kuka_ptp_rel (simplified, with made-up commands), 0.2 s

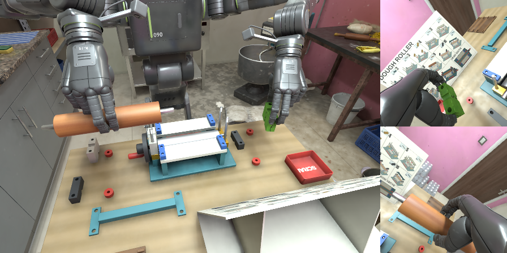R joints 111 37 -100 82 79 -69 49, 606 -194 1175, 0 0 -100, 100 -1 0, 38, tips 15 20 124, 23 72 125, 6 72 126, -10 43 55, -22 42 50. L joints 113 46 -115 94 87 -48 32, 560 206 1090, -1 0 -100, -94 34 1, 67, tips 15 -6 124, 24 -88 126, 6 -88 125, -10 -42 56, -22 -42 51. Torso joints 365. Base. Camera 966 -115 1429, -75 17 -64, 23 97 -1

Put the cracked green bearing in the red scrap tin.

R: GRIP(23.0)
L: PTP_REL {A1 -6.59, A2 1.39, A3 3.83, A4 -11.22, A5 12.22, A6 1.88, A7 -25.60}
L: GRIP(52.1)
